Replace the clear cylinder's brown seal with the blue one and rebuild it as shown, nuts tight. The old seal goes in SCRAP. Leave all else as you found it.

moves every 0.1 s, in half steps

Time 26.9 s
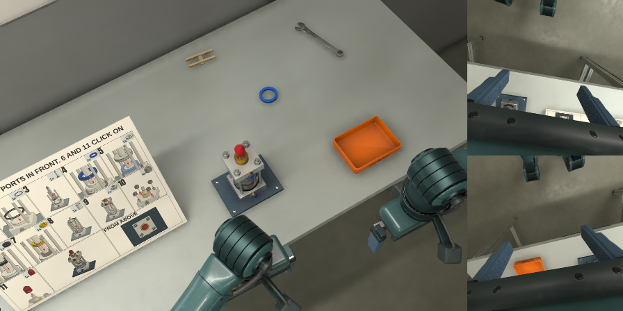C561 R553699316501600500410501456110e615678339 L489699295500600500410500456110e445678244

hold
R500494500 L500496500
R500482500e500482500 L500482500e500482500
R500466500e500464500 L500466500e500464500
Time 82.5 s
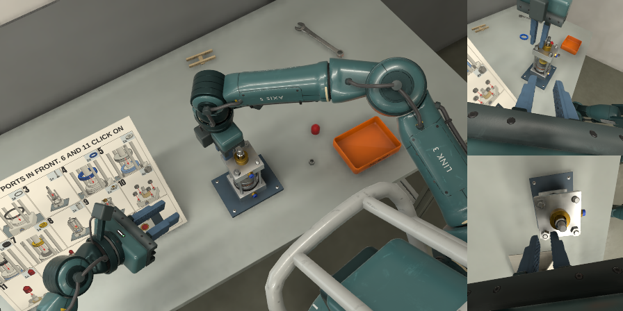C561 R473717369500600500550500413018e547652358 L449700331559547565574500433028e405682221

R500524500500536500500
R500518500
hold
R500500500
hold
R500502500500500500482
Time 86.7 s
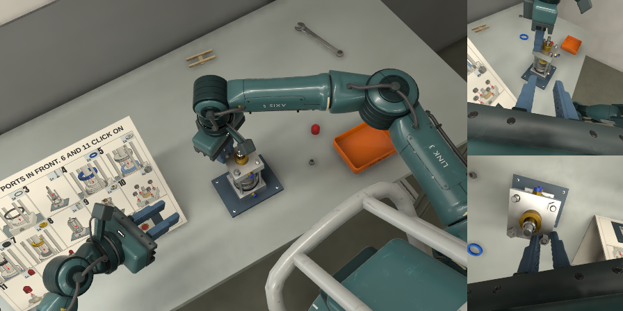C561 R473719369500600500443500418018e548668364 L449700331559547565574500433028e405682221

R501498502500506500500
R501488502500530500500
R500478500500558500500
R500482500498586501500
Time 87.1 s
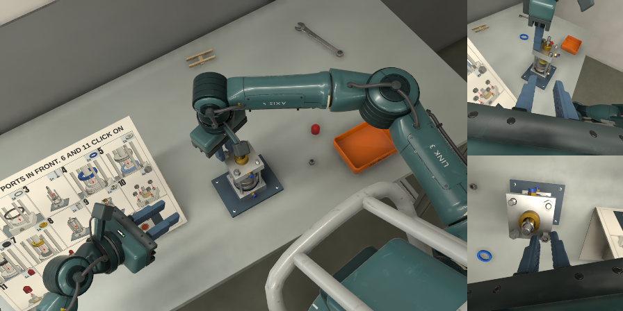C561 R473717369500600501427500432018e548667364 L449700331559547565574500433028e405682221

R500494500498604501500
R500500500498614501500
R499500498500614500500
R499500498500616500500e501484496
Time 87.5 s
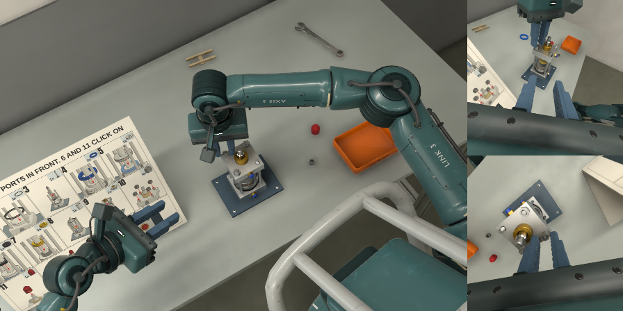C561 R473716369500600500400500492018e548665363 L449700331559547565574500433028e405682221

R500500500498616501500
R500500500498614501500
R500500500498614501500
R500500500500614500500
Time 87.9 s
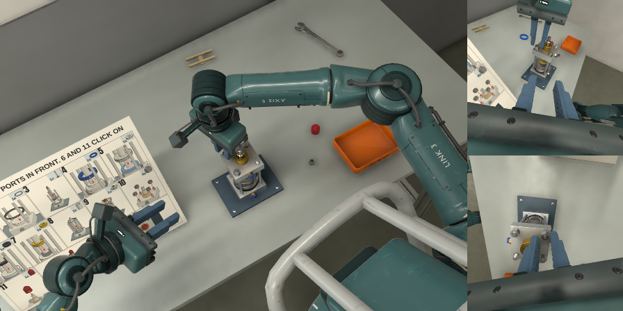C561 R473716369500600500426500568018e548663363 L449700331559547565574500433028e405682221

R500500500500616500500
R500500500498614501500
R500500500498614501500
R500500500500614500500e500482494
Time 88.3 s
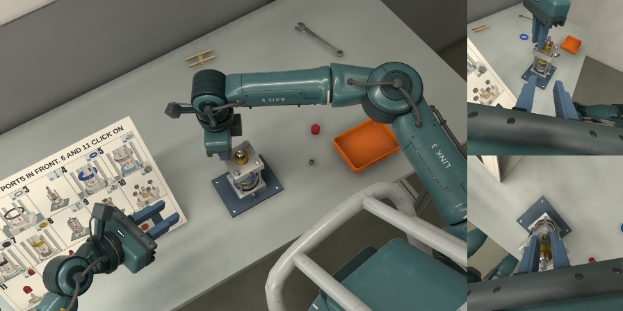C561 R473716369500600500510500600018e548661362 L449700331559547565574500433028e405682221

R497500499500616500500
R500498500500614500500
R501500502498614501500
R500500500498614501500
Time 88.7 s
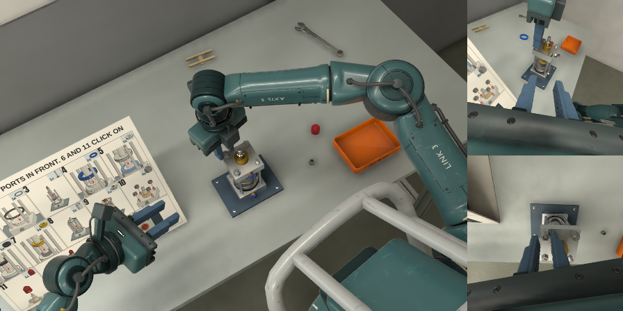C561 R473716369500600500579500561018e548658361 L449700331559547565574500433028e405682221

R500500500500616500500
R500500500500614500500
R500500500498614501500
R500500500498614501500e497480490
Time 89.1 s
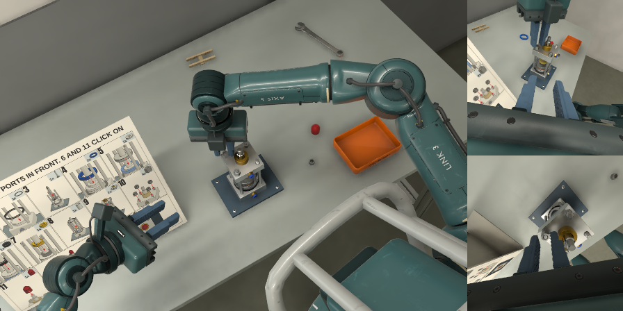C561 R473716369500600500599500483018e547655360 L449700331559547565574500433028e405682221

R500498500500616500500
R499500498500614500500
R500502500498608501500
R500512500498574501500
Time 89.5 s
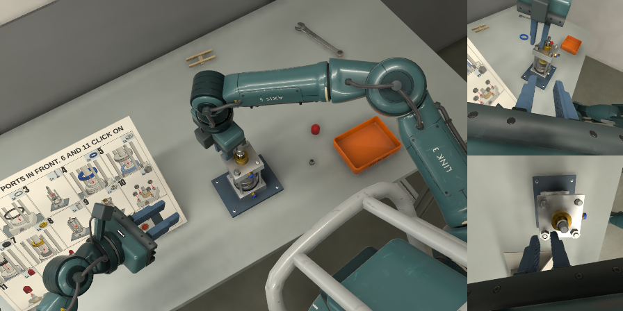C561 R473717369500600500556500417018e547651358 L449700331559547565574500433028e405682221

R501520502500536500500
R500518500500510500500
hold
hold
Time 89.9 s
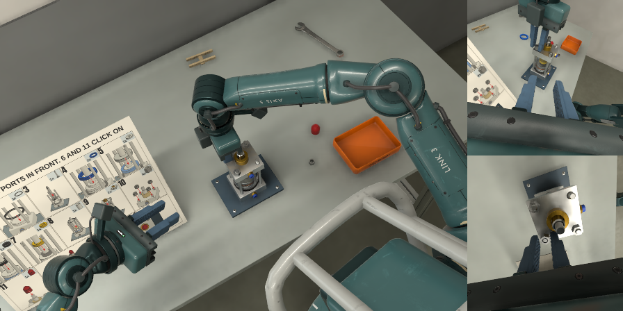C561 R473719369500600500542500409018e546652358 L449700331559547565574500433028e405682221

hold
R500500500500500500482
hold
hold
hold
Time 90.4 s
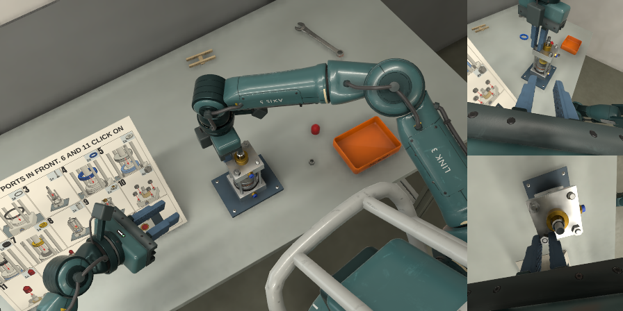C561 R473719369500600500542500409012e546652358 L449700331559547565574500433028e405682221

R500500500500474500500
R500500500502428499500
R500500500502394499500
R500500500502382499500
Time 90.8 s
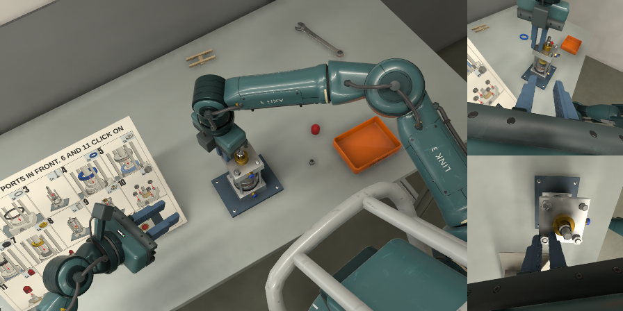C561 R473719369500600500576500435012e547654359 L449700331559547565574500433028e405682221

R500500500502378499500
R500500500502380499500
R500500500500378500500
R500500500500380500500
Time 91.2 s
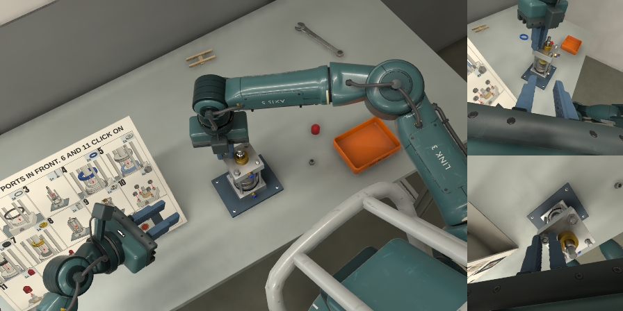C561 R473719369500600500600500505012e548658361 L449700331559547565574500433028e405682221

R500500500500378500500e501510504
R500500500502380499500
R498500501502378499500
R498500501500380500500
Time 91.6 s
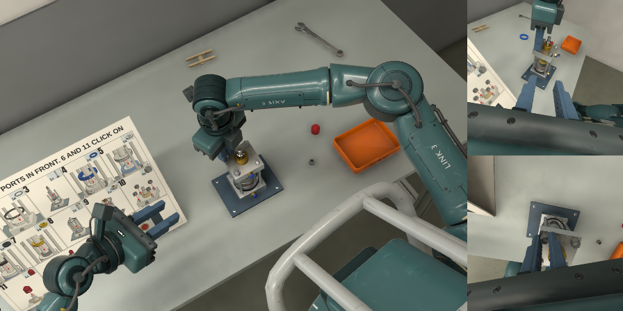C561 R474719369501600500552500586012e548660362 L449700331559547565574500433028e405682221

R498500501500378500500
R498500501501378502500
R498500501501378502500
R498500501500380500500
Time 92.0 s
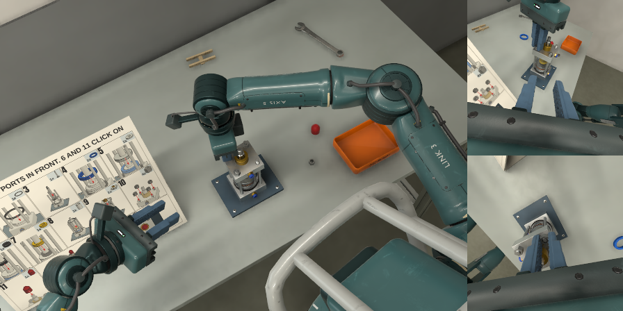C561 R474719369500600500468500595012e548663363 L449700331559547565574500433028e405682221

R497500499500378500500
R497500499502380499500
R497500499502380499500e500504500
R497500499500378500500
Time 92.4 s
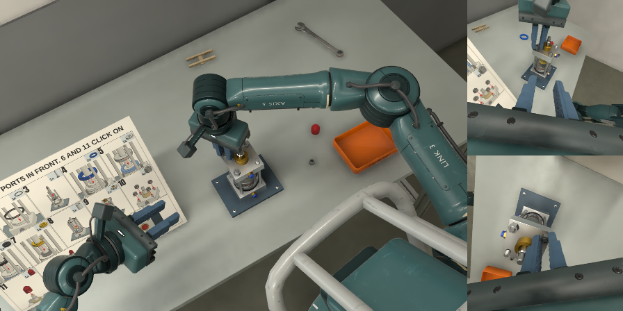C561 R474719369501600500412500547012e548666363 L449700331559547565574500433028e405682221

R497500499500378500500
R499500498500378500500
R499500498500378500500
R499500498500378500500
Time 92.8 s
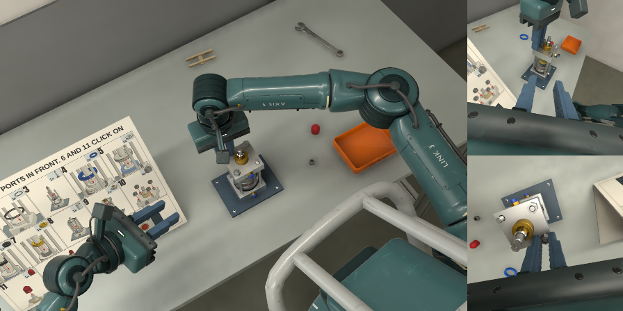C561 R473719369500600500412500452012e548667364 L449700331559547565574500433028e405682221

R499500498500406500500
R500500500500452500500
R500500500500486500500
hold
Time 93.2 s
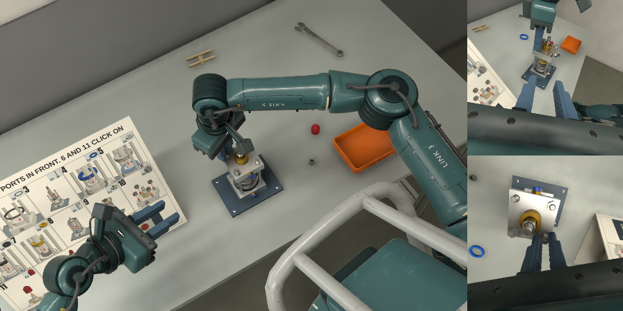C561 R473719369500600500440500420012e548669364 L449700331559547565574500433028e405682221

hold
R500486500
R504472501500506500500
R526466510500536500500
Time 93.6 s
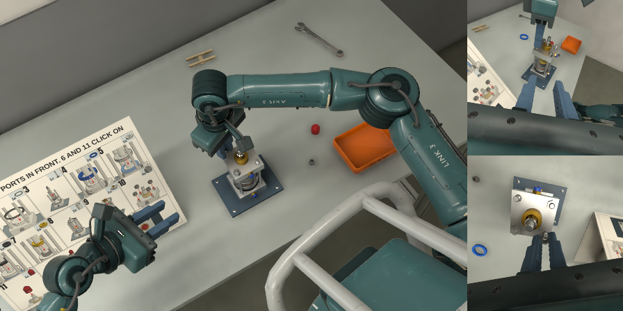C561 R474715369500600500437500422012e548667364 L449700331559547565574500433028e405682221

R554476525500572500500e552476517
R574498535500594500500
R583520537498598501500
R585538536498602501500
